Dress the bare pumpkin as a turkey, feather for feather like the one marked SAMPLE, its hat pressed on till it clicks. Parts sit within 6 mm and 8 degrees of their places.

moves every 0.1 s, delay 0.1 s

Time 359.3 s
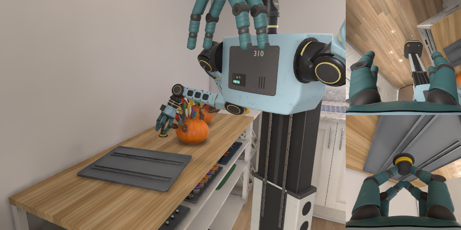C515 R486604578454587484529497404019t518484630i519519631m481506630r481496631e574563545 L523500363500600500447500585112t519566631i519434631m481434631r481566631e596465364

R548468567501527500500
R549468566501527499500e513486505
R550468565500527499500t500518493i500468484e511486507
R552468563500527499500e509485509
R553468563500527499500e504490510
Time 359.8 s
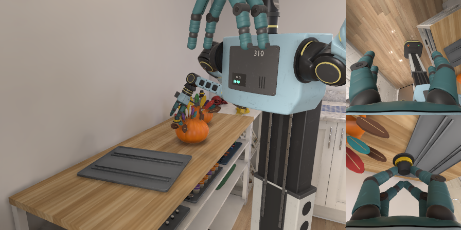C515 R504592605452587501493497400019t518484630i519519631m481506630r481496631e580557547 L523500363500600500447500585112t519566631i519434631m481434631r481566631e597464364

R554468562501527499500e499492511
R554469561501527500500e498490514
R553471558501526500500e495491516
R551475555500525499500e493491517
R547480548500522499500e493491517
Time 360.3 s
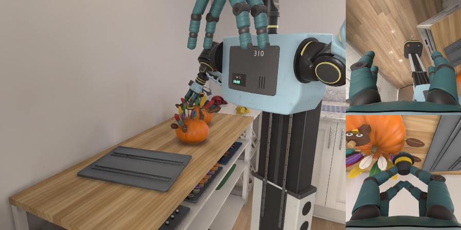C515 R525580629455588517459497409019t518484630i519519630m481506630r481496631e580553552 L523500363500600500447500585112t519566631i519434631m481434631r481566631e597465364

R541487541500519499500
R532496532501515499500
R523503523501511499500
R513505513501507499500
R507504506
